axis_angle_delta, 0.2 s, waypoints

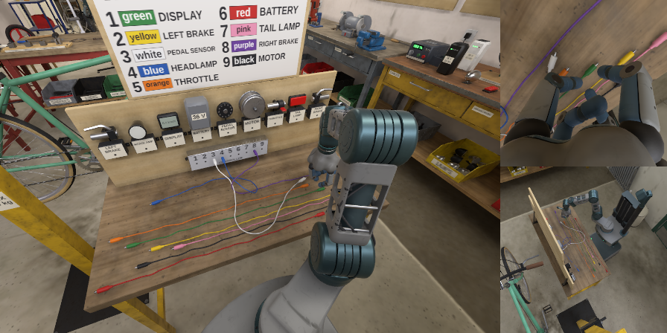R 384 -370 68, -2 -7 -100, -99 14 1, 13, tips 0 -16 158, 45 0 157, 0 16 157, 23 0 98. Base. Head -27 43. Camera 13 125 671, 64 -33 -69, -46 -89 0

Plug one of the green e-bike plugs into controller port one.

position: -0.1 -0.2 -2.0; rotation: 0.45 -0.48 -0.76 0.6; gripper: 1.3; thumb: 0.0 0.0 0.0; index: -0.1 0.0 0.0; middle: 0.0 0.0 0.0; ring: 0.0 0.0 0.0
base: 0.0 0.0 0.0
head: 0.2 0.0
